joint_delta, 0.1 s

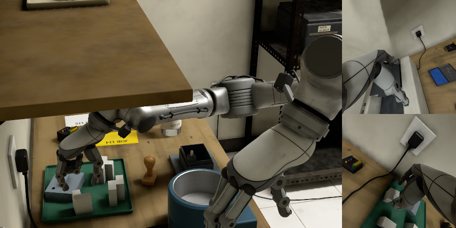R joints 43 58 -25 80 48 -73 32, 752 -537 89, -1 1 -100, 97 -26 -1, 33, tips 13 17 134, 16 84 136, 7 47 80, -10 44 71. L joints 102 36 -63 78 -110 90 -118, 674 -26 317, 0 0 -100, -100 0 0, 104, tips 9 10 133, 25 -112 135, 6 -113 135, -11 -113 131. Torso joints 633. Base. Camera 1038 397 773, -44 -77 -47, -87 49 0

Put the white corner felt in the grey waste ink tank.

R496490496489482517507499t500500500i500500500m500500500r500500500 L500500500501501500500500 B500500500
